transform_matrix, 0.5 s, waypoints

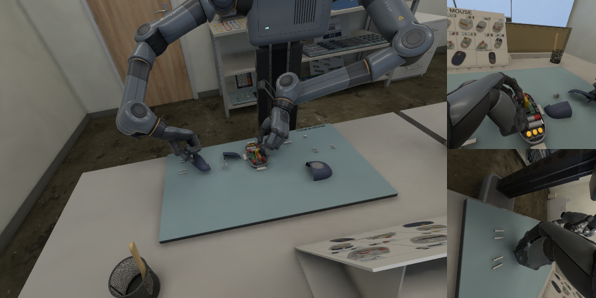R 478 -363 797, 47 34 -81, -74 65 -16, 0, tips 19 50 119, 25 63 125, 6 43 75, -13 40 66. L 438 -140 802, 17 -62 -76, -98 -21 -4, 6, tips 17 -30 107, 25 -62 109, 6 -44 75, -13 -40 66. Base. Camera 992 -180 1259, -77 -11 -63, -3 99 -14
right matrix: -0.475 -0.744 0.470 0.478 -0.678 0.650 0.344 -0.363 -0.562 -0.155 -0.813 0.797; gripper: 0.000; thumb: 0.019 0.050 0.119; index: 0.025 0.063 0.125; middle: 0.006 0.043 0.075; ring: -0.013 0.040 0.066
left matrix: 0.135 -0.977 0.166 0.438 -0.754 -0.209 -0.623 -0.140 0.643 -0.041 -0.765 0.802; gripper: 0.006; thumb: 0.017 -0.030 0.107; index: 0.025 -0.062 0.109; middle: 0.006 -0.044 0.075; ring: -0.013 -0.040 0.066
base: 0.000 0.000 0.000

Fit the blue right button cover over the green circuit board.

right matrix: -0.490 -0.734 0.471 0.477 -0.665 0.664 0.342 -0.355 -0.563 -0.146 -0.813 0.818; thumb: 0.022 0.058 0.115; index: 0.024 0.055 0.122; middle: 0.006 0.044 0.074
left middle: 0.006 -0.044 0.074
